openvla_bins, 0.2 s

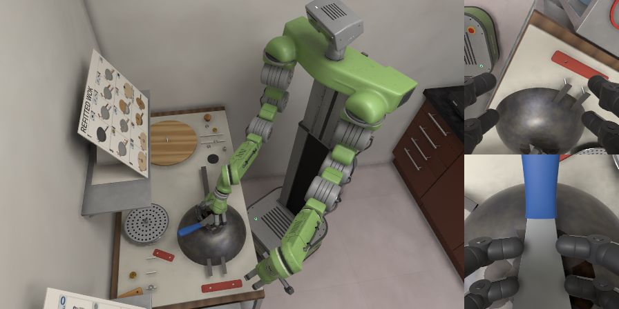R -104 278 1320, -39 80 45, -68 -58 45, 23, tips 18 -20 129, 18 19 131, -18 26 129, -18 -27 130. L 102 396 1091, -17 45 88, -81 45 -38, 78, tips 18 47 147, 18 -47 147, -18 -47 147, -18 46 147. Base. Camera 1327, 2 -63 -78

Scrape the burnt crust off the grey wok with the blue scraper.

140 120 135 128 128 128 42 128 128 128 128 128 128 128 128 128 128 128 128 128 128 128 128 128 128 159 128 128 128 128 128 128 128 128 128 128 128 128 128 128 128
